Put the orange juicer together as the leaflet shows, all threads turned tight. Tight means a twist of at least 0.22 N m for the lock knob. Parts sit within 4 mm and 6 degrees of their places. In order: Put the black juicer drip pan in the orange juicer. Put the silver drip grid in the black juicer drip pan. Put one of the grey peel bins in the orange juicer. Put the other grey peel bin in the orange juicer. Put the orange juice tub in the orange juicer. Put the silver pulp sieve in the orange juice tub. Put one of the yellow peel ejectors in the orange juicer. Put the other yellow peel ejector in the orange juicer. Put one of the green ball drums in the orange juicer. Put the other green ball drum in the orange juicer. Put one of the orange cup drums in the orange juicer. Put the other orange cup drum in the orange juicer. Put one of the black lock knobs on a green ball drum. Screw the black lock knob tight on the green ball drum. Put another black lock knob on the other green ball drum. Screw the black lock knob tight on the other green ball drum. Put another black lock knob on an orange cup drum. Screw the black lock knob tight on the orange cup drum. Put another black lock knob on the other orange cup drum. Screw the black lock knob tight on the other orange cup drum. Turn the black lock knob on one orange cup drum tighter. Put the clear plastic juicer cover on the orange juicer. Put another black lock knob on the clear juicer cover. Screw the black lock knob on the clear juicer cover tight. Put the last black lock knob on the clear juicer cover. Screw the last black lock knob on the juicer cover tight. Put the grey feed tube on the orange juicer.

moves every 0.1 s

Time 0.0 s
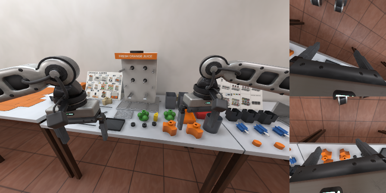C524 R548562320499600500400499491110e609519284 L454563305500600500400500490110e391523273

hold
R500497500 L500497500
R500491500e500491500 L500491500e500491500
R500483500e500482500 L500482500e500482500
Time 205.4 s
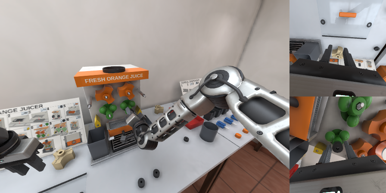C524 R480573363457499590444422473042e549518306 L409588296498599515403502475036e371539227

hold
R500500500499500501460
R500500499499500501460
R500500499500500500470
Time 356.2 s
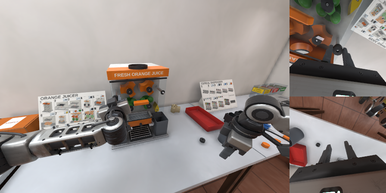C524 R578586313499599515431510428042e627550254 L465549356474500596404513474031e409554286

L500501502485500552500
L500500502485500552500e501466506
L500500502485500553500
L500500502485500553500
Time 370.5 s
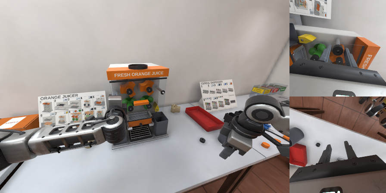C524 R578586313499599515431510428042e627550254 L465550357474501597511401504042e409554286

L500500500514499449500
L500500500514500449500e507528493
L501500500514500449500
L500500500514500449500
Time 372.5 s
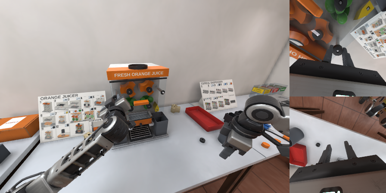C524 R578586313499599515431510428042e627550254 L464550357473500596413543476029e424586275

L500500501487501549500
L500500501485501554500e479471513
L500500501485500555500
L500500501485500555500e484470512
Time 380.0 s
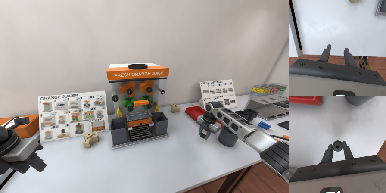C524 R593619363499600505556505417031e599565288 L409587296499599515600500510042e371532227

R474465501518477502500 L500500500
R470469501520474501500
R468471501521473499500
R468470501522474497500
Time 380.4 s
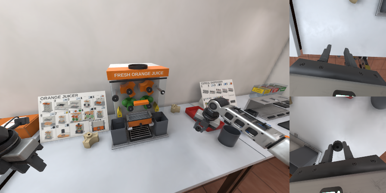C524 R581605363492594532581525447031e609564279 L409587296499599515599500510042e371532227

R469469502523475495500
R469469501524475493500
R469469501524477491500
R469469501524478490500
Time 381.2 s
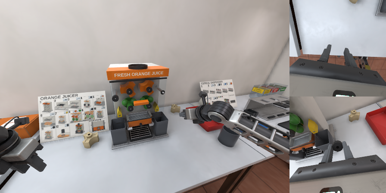C524 R554577364479557579597503524031e616562271 L409587296499599515599500510042e371532227

R470467499526486483500
R470467499527488482500
R470467499527491482500
R471468499526493482500
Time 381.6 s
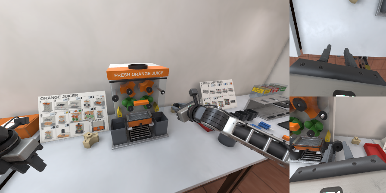C524 R541563363475529592587466534031e613565273 L409587296499599515599500510042e371532227

R473469499525495482500
R475471501523496483500
R479478506517498487500
R485486511511499491500
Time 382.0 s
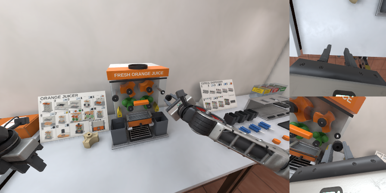C524 R530551364473504596574437523031e606568279 L409587296499599515599500510042e371532227

R492493509506500496500
R497498504
R500500501500500500500
hold
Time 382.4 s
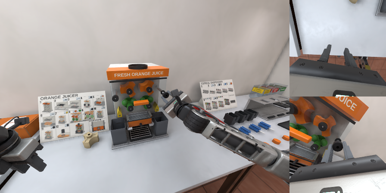C524 R528549366473500596571433520031e604569281 L409587296499599515599500510042e371532227

hold
R500500500
R500500501
R499500505
R498500510500501500500
R498500511
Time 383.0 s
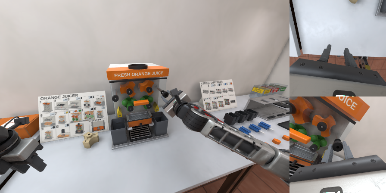C524 R528549368474500597571433519031e603569282 L409587296499599515599500510042e371532227

R498501509
R498500508
R498500508
R498500505
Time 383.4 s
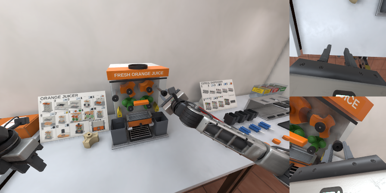C524 R527550372474500597571433519031e601569284 L409587296499599515599500510042e371532227

R499500502499500504500
R499500502494500522500
R499500502489500541500
R499499502486500551500e479530493
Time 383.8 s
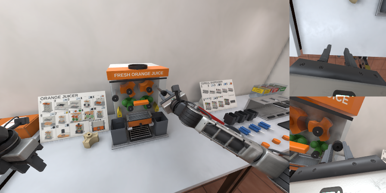C524 R527550373474500597584451523031e598574283 L409587296499599515599500510042e371532227

R499499502486500553500
R499499502486500553500
R499499502486500553500
R499498502486500554500e462530491
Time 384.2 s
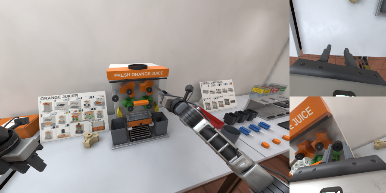C524 R527550373474501597590537524031e587587279 L409587296499599515599500510042e371532227

R499498502486500554500
R499498502486501553500
R499498502486501553500e451520490
R499498502486500553500
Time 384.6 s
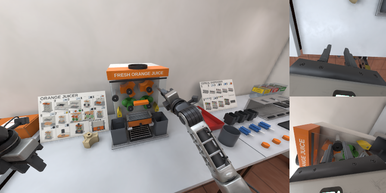C524 R527550373474501597545589511031e569597274 L409587296499599515599500510042e371532227

R499498502486500553500e446511491
R499497502486501553500
R500498502487501550500
R500498502492500532500
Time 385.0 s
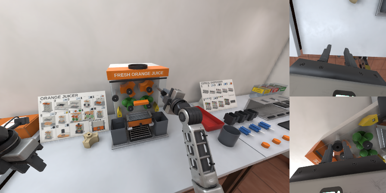C524 R527550373474501597462592489031e547601270 L409587296499599515599500510042e371532227

R500498502497500512500
hold
hold
R499499502500500501511
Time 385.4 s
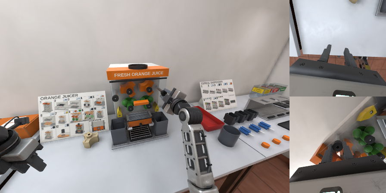C524 R527550373474501597452587486031e545601269 L409587296499599515599500510042e371532227

R499499502501500497500
R499500502505500479500e518500504
R500501500510500461500
R501501500513500452500
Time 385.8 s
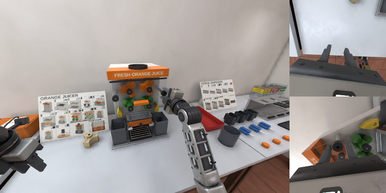C524 R527550373474501597489599496042e553601271 L409587296499599515599500510042e371532227

R501501500514500450500e549493509
R500500500513500450500
R500500499513500451500
R500500500513499451500e543480510
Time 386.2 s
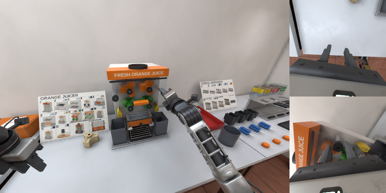C524 R527550373475500597559579515042e573596275 L409587296499599515599500510042e371532227

R500500500513499451500
R500500500513500450500
R501500500513500450500e533473510
R501500500513500451500
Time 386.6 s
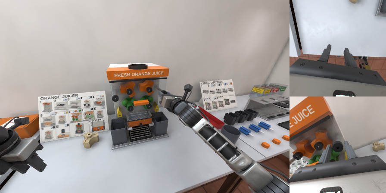C524 R527550373475500597594523525042e589585280 L409587296499599515599500510042e371532227

R500500500513499451500
R500500500513499451500
R501500500512500451500
R500500500513500450500
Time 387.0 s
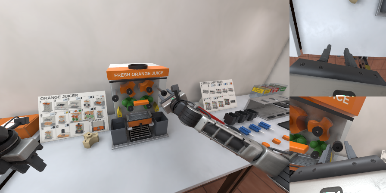C524 R527549373475500597578441521042e599571284 L409587296499599515599500510042e371532227

R500500500512500454500e517460509
R501501500507500471500
hold
hold
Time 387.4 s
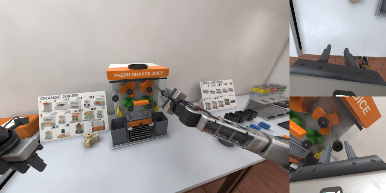C524 R527550373475501597553416514042e603561286 L409587296499599515599500510042e371532227

hold
R500500500500500500460
R500500500500500500460
R500500500500500500469
hold
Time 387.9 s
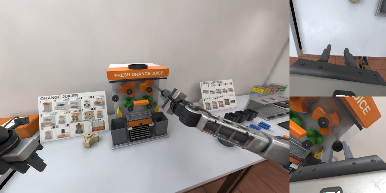C524 R527550373475501597553416514031e603561286 L409587296499599515599500510042e371532227

R500500500499500504500
R499500500495500521500
R499500500490500539500
R499499500487500548500
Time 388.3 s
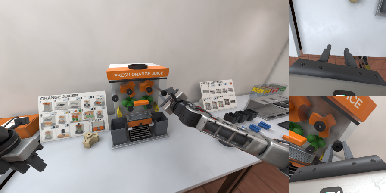C524 R527550373475501597575437520031e602565285 L409587296499599515599500510042e371532227

R499499500487500550500
R499499500487500550500
R499499500487500549500
R499499500488501549500
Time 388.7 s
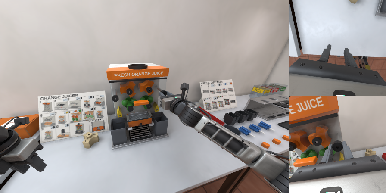C524 R527550373474501597597499526031e596576282 L409587296499599515599500510042e371532227

R499499500487501550500
R500499500487501550500
R500499501487501550500e467530490
R500499501487501549500
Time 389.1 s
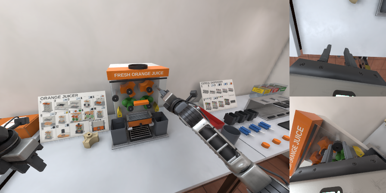C524 R527550373474501596563575517031e585588278 L409587296499599515599500510042e371532227

R500499501487501549500
R500499501487501549500
R500499501487501549500e453520490
R500500501487501549500
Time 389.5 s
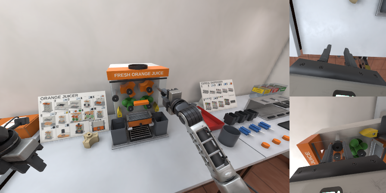C524 R527550373474500596496600498031e568598274 L409587296499599515599500510042e371532227

R501500501487501549500
R501500501486501549500
R501500501487501546500e450501492
R500500501492501529500 L500500500
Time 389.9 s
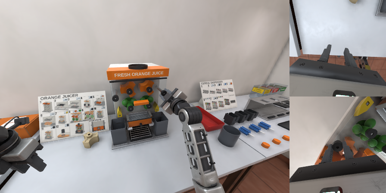C524 R527550373474500597431570481031e548601270 L409587296499599515599500510042e371532227

hold
hold
R500501501500500500511
hold
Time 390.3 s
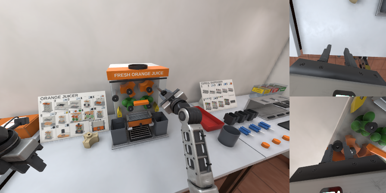C524 R527550373474500596425563480039e545601269 L409587296499599515599500510042e371532227

hold
hold
R500499500501501496500
R500499500505500478500
